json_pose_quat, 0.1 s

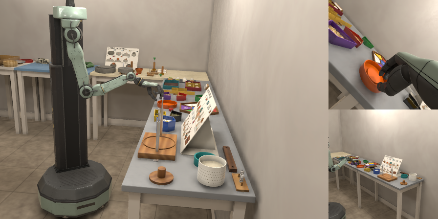R 319 565 64, 32 31 -89, 35 84 42, 19, tips 19 37 148, 31 75 150, 8 75 149, -13 49 80. Base. Camera 2195 -524 632, -82 50 -29, 51 86 5
{"arm": {"position": [0.319, 0.565, 0.064], "rotation": [0.127, 0.212, 0.950, 0.194], "gripper": 0.019, "thumb": [0.019, 0.037, 0.148], "index": [0.031, 0.075, 0.150], "middle": [0.008, 0.075, 0.149], "ring": [-0.013, 0.049, 0.080]}, "base": [0.000, 0.000, 0.000]}

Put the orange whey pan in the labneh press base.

{"arm": {"position": [0.319, 0.565, 0.059], "gripper": 0.020, "index": [0.031, 0.076, 0.150], "middle": [0.008, 0.076, 0.150]}}
